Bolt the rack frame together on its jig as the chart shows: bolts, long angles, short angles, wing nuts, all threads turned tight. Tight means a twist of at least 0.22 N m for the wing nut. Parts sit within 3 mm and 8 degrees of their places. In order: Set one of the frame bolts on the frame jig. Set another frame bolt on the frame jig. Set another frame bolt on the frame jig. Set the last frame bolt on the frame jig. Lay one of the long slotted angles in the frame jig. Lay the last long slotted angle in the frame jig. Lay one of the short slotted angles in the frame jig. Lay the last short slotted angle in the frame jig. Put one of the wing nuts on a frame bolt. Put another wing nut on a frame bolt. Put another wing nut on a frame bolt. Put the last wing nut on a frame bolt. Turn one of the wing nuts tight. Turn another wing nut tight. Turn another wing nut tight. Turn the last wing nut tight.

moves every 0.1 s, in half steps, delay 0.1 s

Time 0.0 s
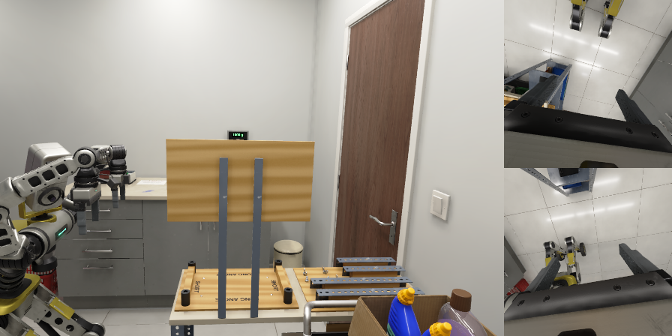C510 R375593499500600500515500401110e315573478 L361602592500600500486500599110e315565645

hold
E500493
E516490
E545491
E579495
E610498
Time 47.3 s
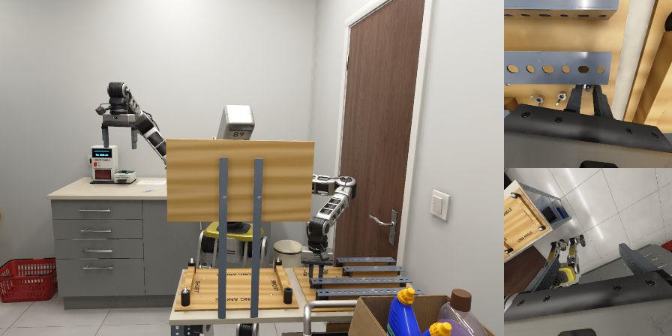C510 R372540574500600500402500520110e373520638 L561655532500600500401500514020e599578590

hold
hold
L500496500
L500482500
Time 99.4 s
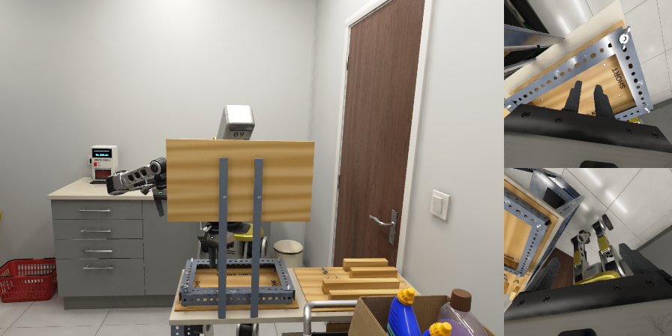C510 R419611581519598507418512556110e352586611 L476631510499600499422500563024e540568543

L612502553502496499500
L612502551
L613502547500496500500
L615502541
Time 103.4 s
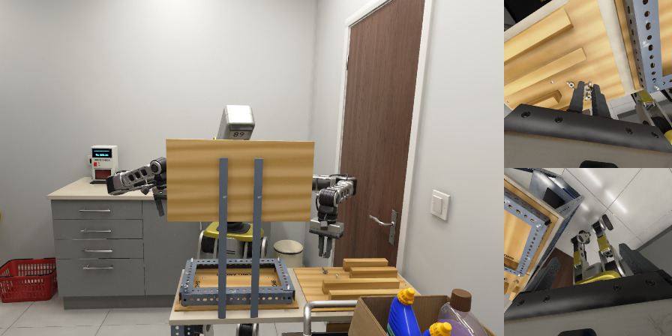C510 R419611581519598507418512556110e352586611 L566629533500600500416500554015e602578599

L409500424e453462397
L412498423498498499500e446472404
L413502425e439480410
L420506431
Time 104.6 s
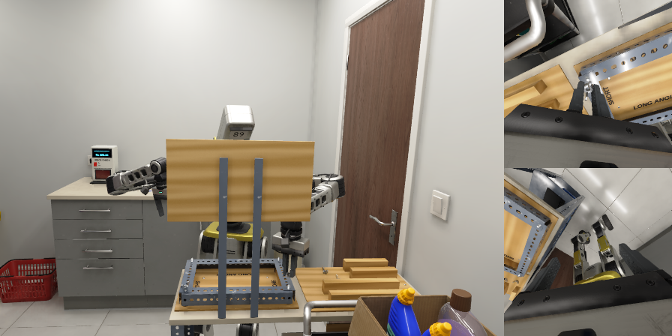C510 R419611581519598507418512556110e352586611 L533633505500600500415500553015e578570561

L500502500
L499512502
L499526502
L502534501
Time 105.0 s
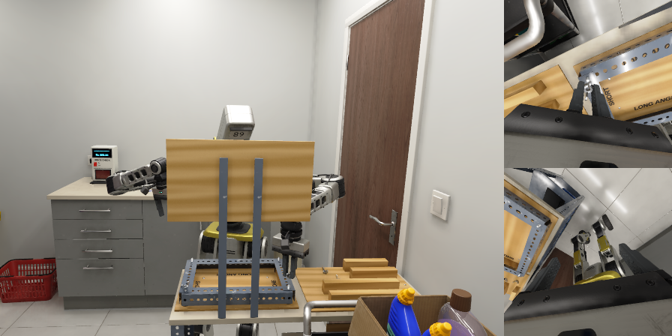C510 R419611581519598507418512556110e352586611 L533635505500600500415500553015e578570561

L500536500
L500530500
L500520500
L500510500
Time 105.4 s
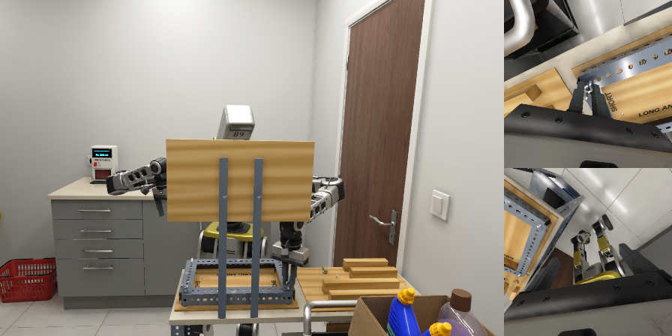C510 R419611581519598507418512556110e352586611 L533641505500600500415500553015e578573560

hold
hold
L500500500500548500500
L500500500500596500500
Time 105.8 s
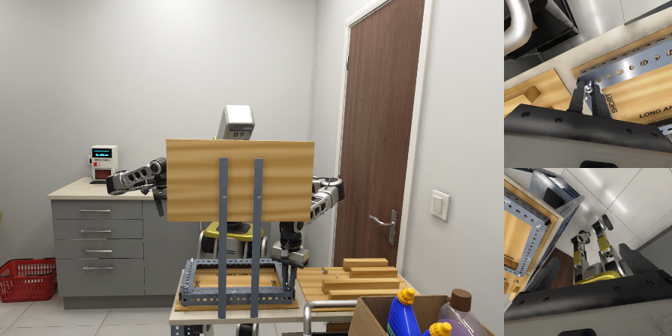C510 R419611581519598507418512556110e352586611 L533642505500600500418500557015e578574560

L502500501500614500500e500498500
L502500501500616500500
L502500501500616500500
L502500499500616500500
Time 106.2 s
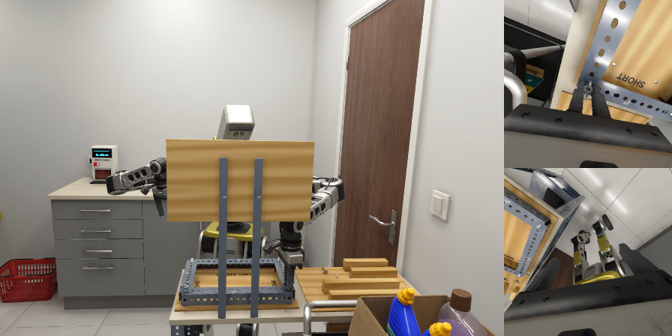C510 R419611581519598507418512556110e352586611 L533642505500600500489500599015e578574560

L502500499500616500500e500500500
L502500499498616499500
L502500499498616499500
L502502499500608500515
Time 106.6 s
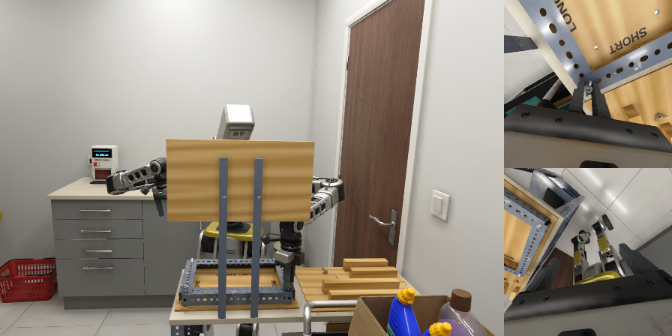C510 R419611581519598507418512556110e352586611 L533642505500600500569500573015e578574560

L502500499500568500500
L500500500500526500500
hold
hold
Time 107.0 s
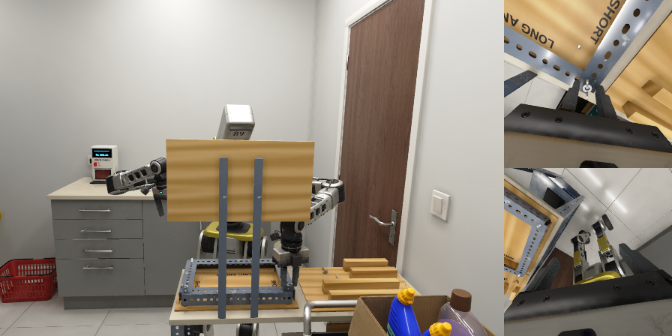C510 R419611581519598507418512556110e352586611 L534642505500600500592500538030e578575560

hold
hold
L498482499e498486499
L500464500500496500500
L510450507500482500500
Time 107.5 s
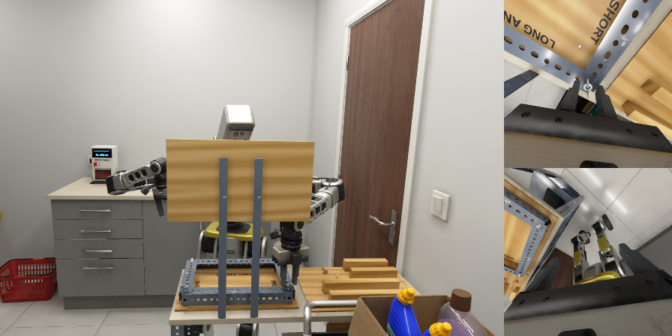C510 R419611581519598507418511556110e352586611 L533640505500600500592500539030e578574560

L521448514500466500494
L531464521500450500500
L536486527500438500500
L540496528500434500500
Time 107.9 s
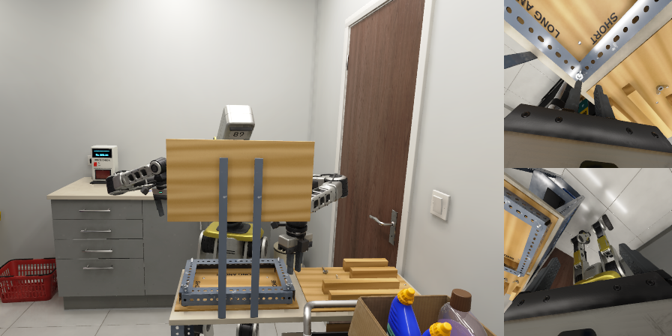C510 R419611581519598507418512556110e352586611 L538631509500600500577500564024e582571564

L540500526500434500500
L538500526500434500500
L538500527502434501500
L538500527502436501500
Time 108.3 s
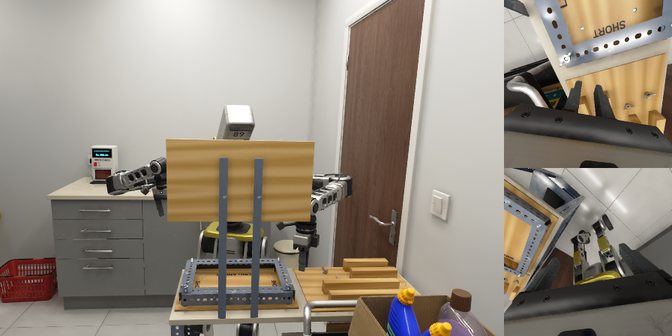C510 R419611581519598507418512556110e352586611 L547631514500600499536501593024e589572572

L538500527500436500500
L538500527500434500500
L540500528500434500500
L540500528502434499500
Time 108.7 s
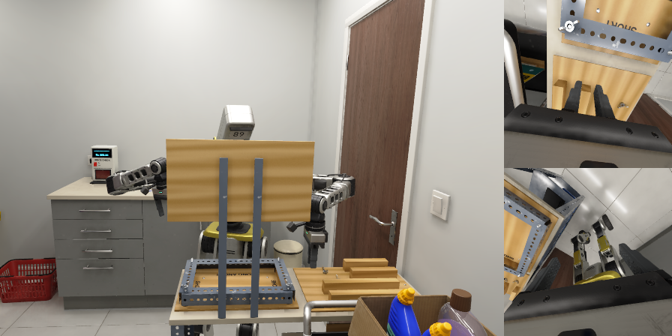C510 R419611581519598507418512556110e352586611 L555631520500600499488501599024e594574580

L538500527502434499500
L538500526500434500500
L540502528500434500500
L540502528500434500500
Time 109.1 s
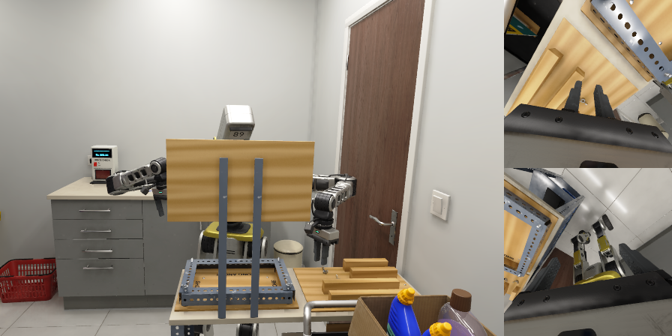C510 R419611581519598507418512556110e352586611 L564631526500600500441500581024e598576589

L538500526500436500500
L538498526500436500500
L538500527500434500500
L538500527500434500500
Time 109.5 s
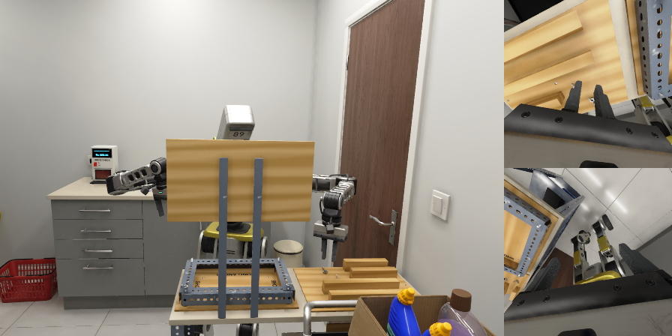C510 R419611581519598507418512556110e352586611 L573631532500600500410500543024e601577598

Re499500502 L540500528500434500500e506516537
L540504528502436501500
L537510525500438500500
L529532521500450500500
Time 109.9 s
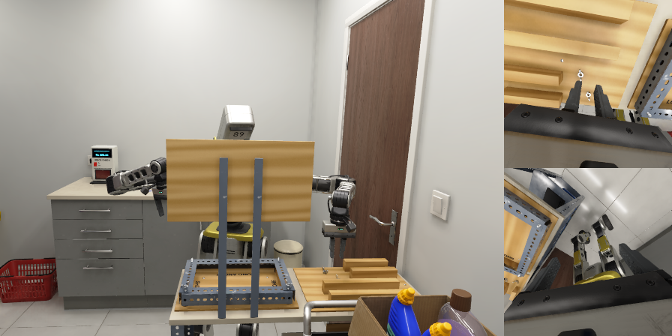C510 R419611581519598507418512556110e352586611 L581631538500600500400500495024e603580606

L521552514500464500500
L512554508501480498500
L503544503
L499524502500500500500
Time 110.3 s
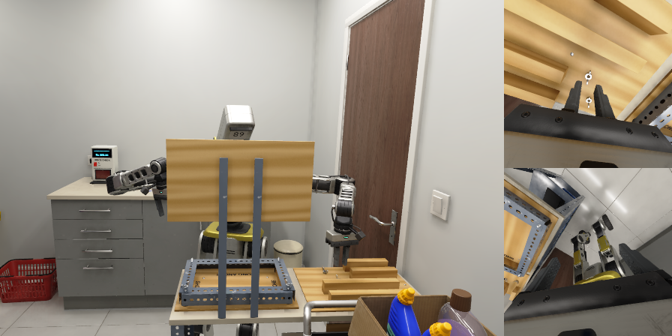C510 R419611581519598507418511556110e352586611 L585641541500600500404500472024e603581611

L500508500
hold
hold
L498512499
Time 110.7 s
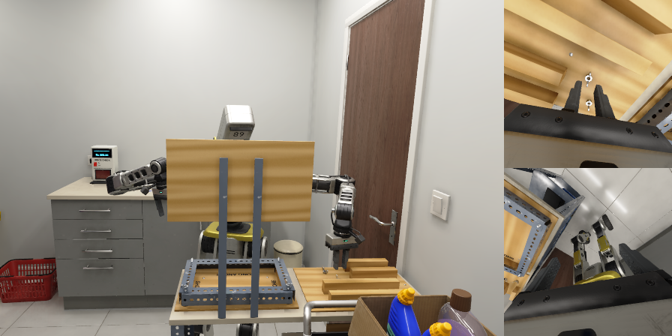C510 R419611581519598507418512556110e352586611 L585644541500600500404500472024e603581611

L498526499
L498542499
L498548499
L499544502
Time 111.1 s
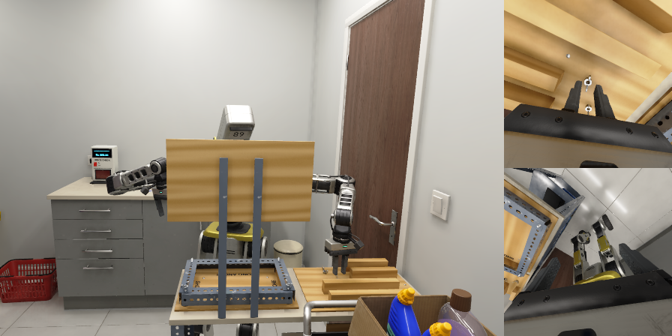C510 R419611581519598507418512556110e352586611 L585650541500600500404500473024e603580610

L500532500
L500518500
L500506500500500500476
hold
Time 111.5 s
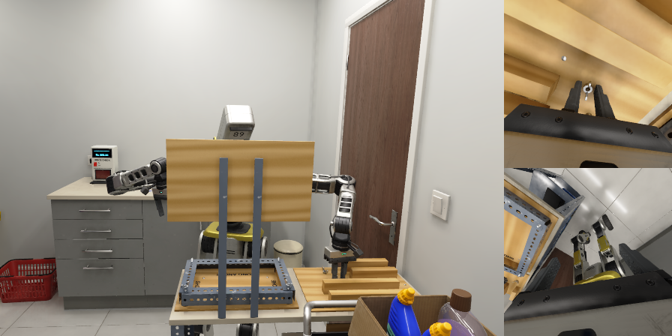C510 R419611581519598507418512556110e352586611 L585656541500600500404500473023e603580608

hold
hold
L500496500
L500480500
L500460500e500508515
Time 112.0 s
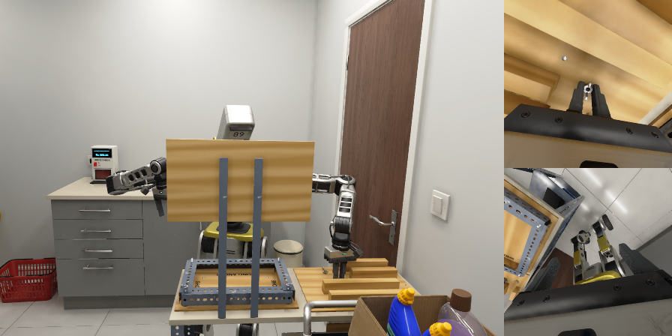C510 R419611581519598507418512556110e352586611 L585656541500600500404500473015e603580608

L500434500e501510517
L496410499e501508513
L483398501502504501500
L464402502502508501500
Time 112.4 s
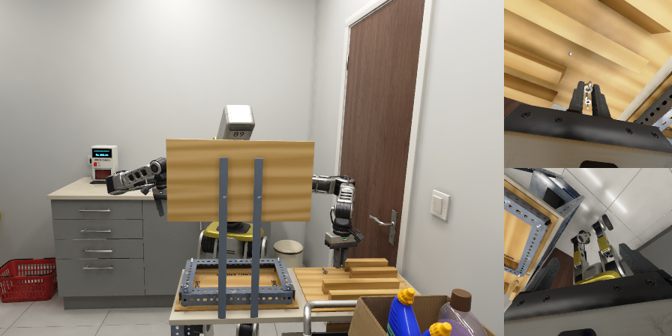C510 R419611581519598507418512556110e352586611 L584639541500600500404500473015e603582611

L428438504500518500500
L392478507500526500500
L375498508502528501500
L375500508502528501500
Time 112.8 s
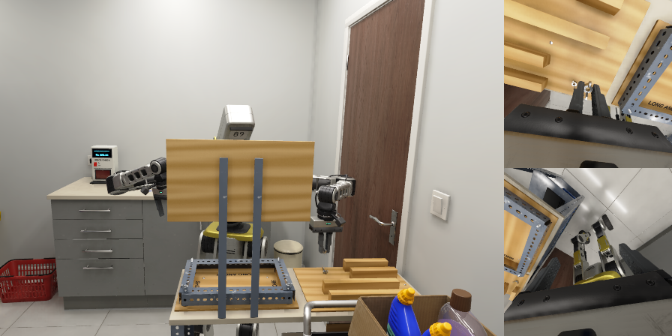C510 R419611581519598507418511556110e352586611 L566628543501600500401501487015e603580606

L375500508499528502500
L375502508499530502500
L375502508499530502500e459470405
L377500508502528501500
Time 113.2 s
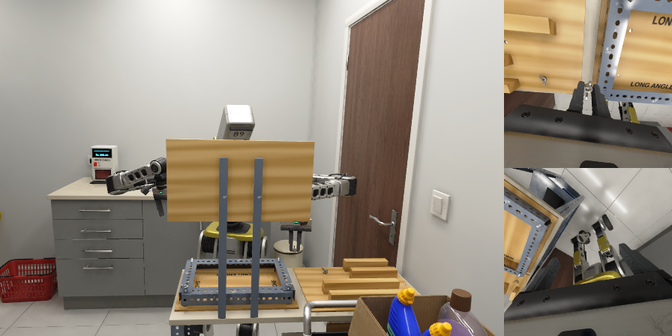C510 R419611581518598507418511556110e352586611 L539628544501600500400501510015e598575589

L377498507500528500500
L375502508499530502500
L375500508499530502500e409478405
L377500507501528502500e399478415
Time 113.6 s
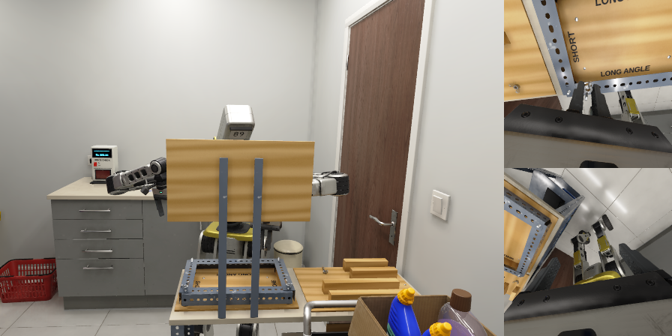C510 R419611581518598507418511556110e352586611 L512629546501600500405501531015e584569566

L376500506499528502500e388480424
L376500506499528502500e383488435
L376500506499528502500e377492448
L377500507500530500500
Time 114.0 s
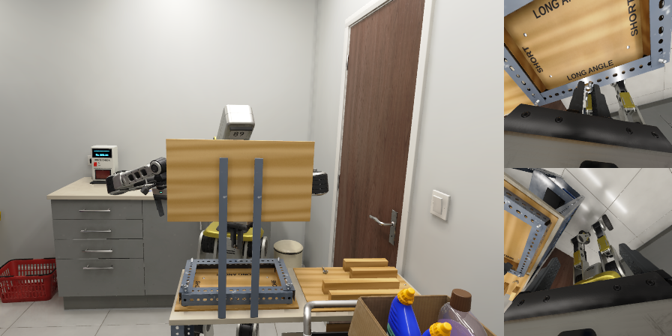C510 R419611581518598507418511556110e352586611 L485628548500600500414500551015e560565549

L377500508500530500500
L377500507499528502500
L386502505499526502500
L401506505499524502500
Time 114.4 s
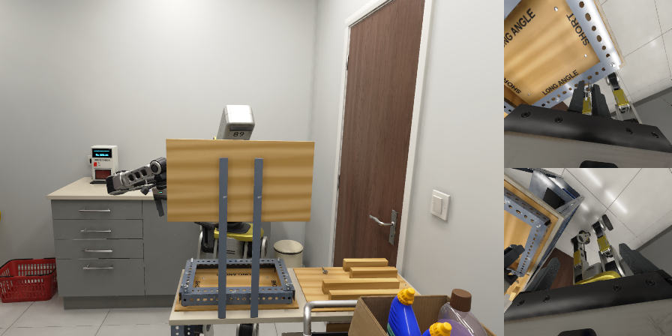C510 R419611581518598507418511556110e352586611 L458629550501600500427500568015e532565543

L433516502499516502500
L467524499499508502500
L488518497
L499508498
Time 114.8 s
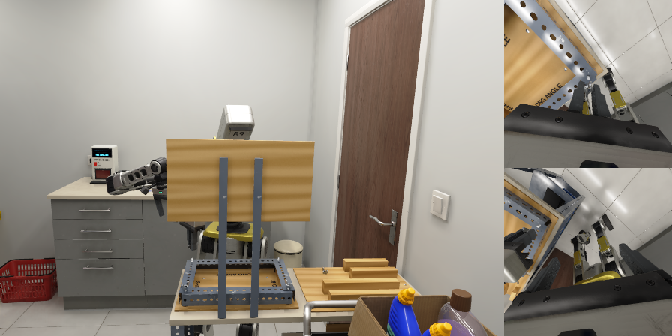C510 R419611581519598507418511556110e352586611 L445632551500600500434500576015e517568543

hold
hold
L501512498
L498526499
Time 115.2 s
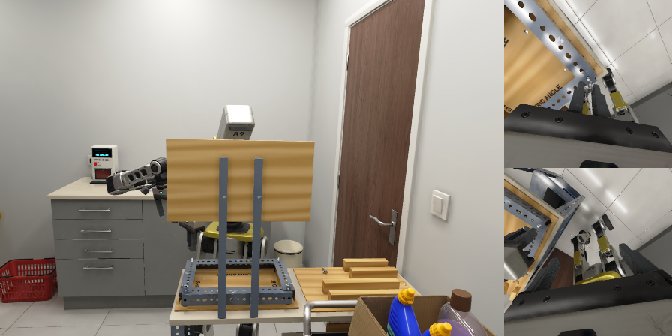C510 R419611581519598507418512556110e352586611 L445633550500600500434500575015e517568543

L498534499
L500536500
L500530500
L500520500
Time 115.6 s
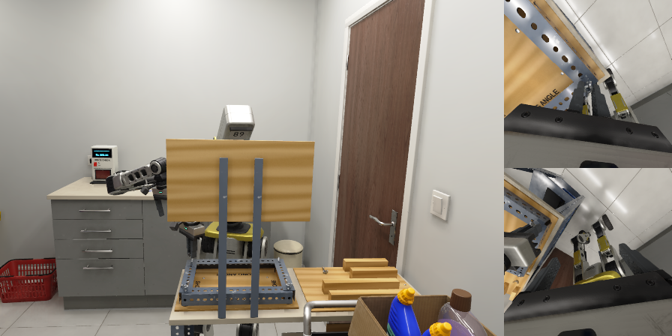C510 R419611581519598507418512556110e352586611 L445640550500600500434500575015e516572543

L502510501
hold
L500502500
hold
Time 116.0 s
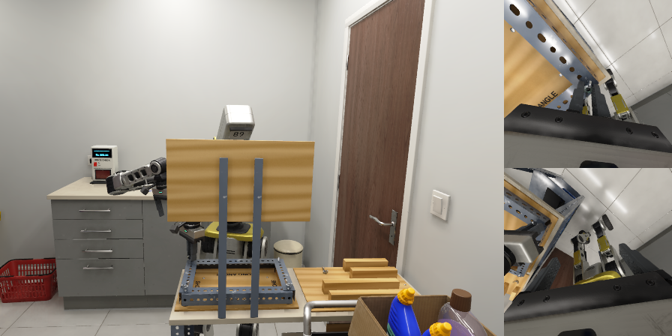C510 R419611581519598507418512556110e352586611 L445642550500600500434500575015e516574543

L501500498500508500500
L501500498500548500500
L501500498498592499500
L501500498498612499500
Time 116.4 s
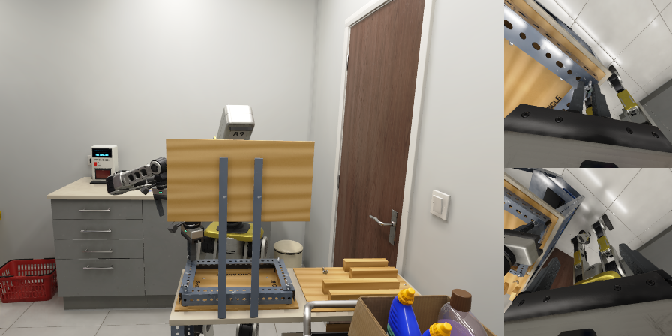C510 R419611581519598507418512556110e352586611 L445642550500600500455499589015e516574543

L501500498500616500500
L501500498500616500500e500498500
L501500498498616499500
L501500498498616499500
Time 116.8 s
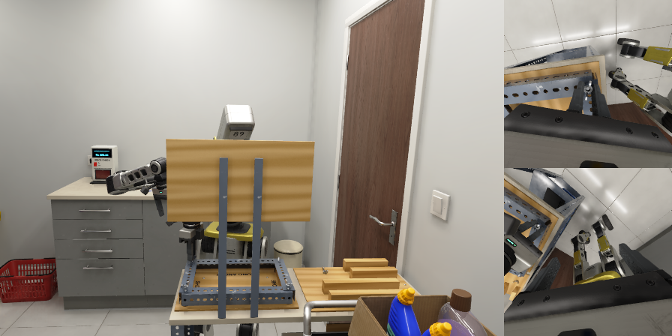C510 R419611581519598507418512556110e352586611 L445642551500600501539499592015e516574543

L501500496498616499500
L501500496500616500500
L501500496500608500515
L501500498497574503500
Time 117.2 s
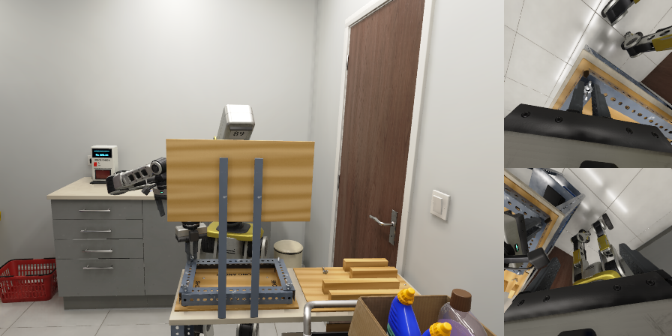C510 R421611582520598508417512554110e352586611 L445642550503600502594496534015e515575543

hold
hold
hold
hold
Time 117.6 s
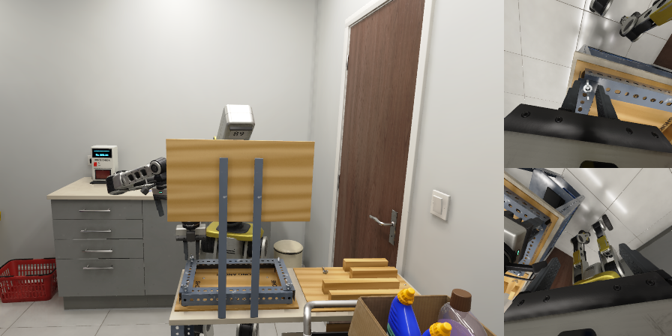C510 R419611581519598507418512556110e352586611 L445642550501600501599498512030e515575543

hold
hold
hold
L500482500
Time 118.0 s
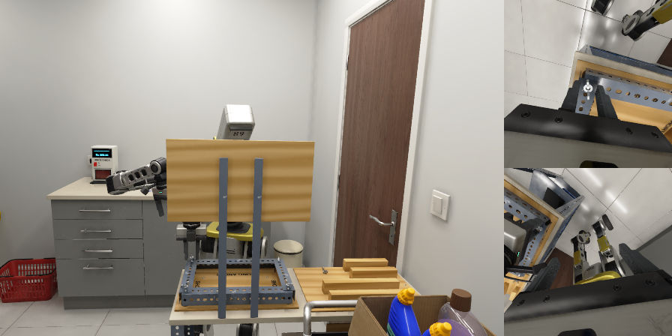C510 R419611581519598507418512556110e352586611 L445642550500600500599500511030e516575543

L504462499500498500494
L523448500500482500500
L548446501500464500500
L570466503500448500500
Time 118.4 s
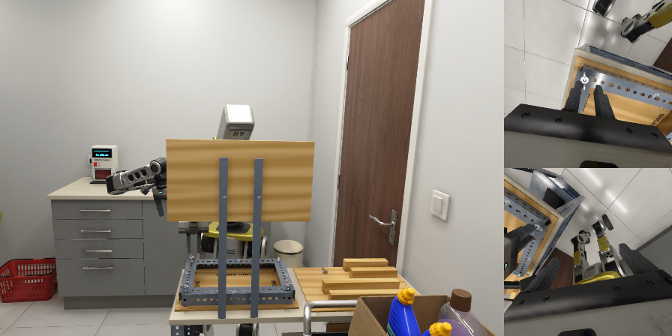C510 R419611581519598507418512556110e352586611 L449634550500600500598500520024e519571543

L586488506501436498500e581480500
L590500505502432499500e584486505
L590500505502430501500
L590500505500430500500
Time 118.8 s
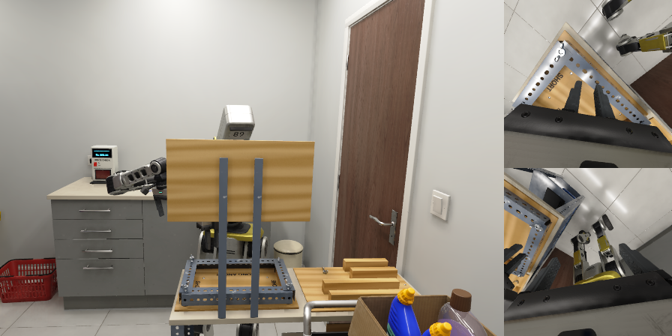C510 R419611581519598507418512556110e352586611 L467631551500600500578500563024e536567543

L592500506501432498500
L590500505501432498500
L590500505500430500500
L590500505500430500500
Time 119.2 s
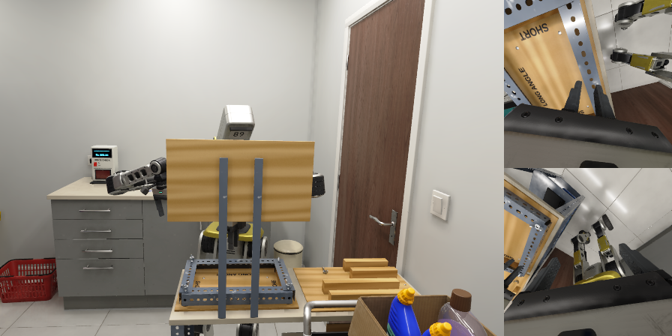C510 R419611581519598507418512556110e352586611 L487631552500600500536500593024e556566548

L590502505501432498500
L590502505502432499500e587506560
L590500505501430498500e585508568
L590498505501430498500e580510577
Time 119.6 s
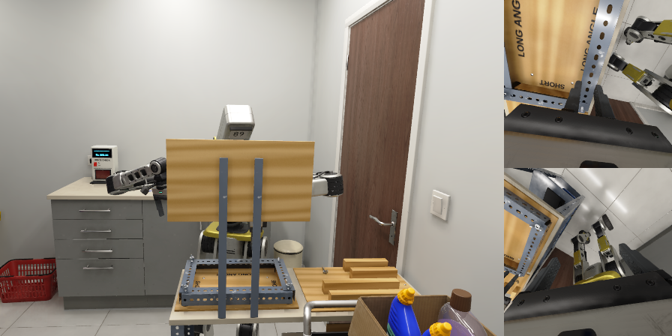C510 R419611581519598507418512556110e352586611 L507631553499600500484500599024e576568559

L590500505500432500500
L591500503500432500500
L591500503501432498500
L590500505501432498500
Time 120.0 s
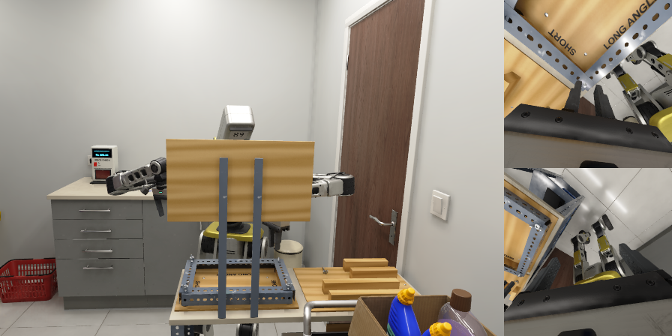C510 R419611581519598507418512556110e352586611 L527631555499600500437500577024e593572578

L590500505501432498500
L590500505500432500500
L591500503500432500500
L591500503501432498500
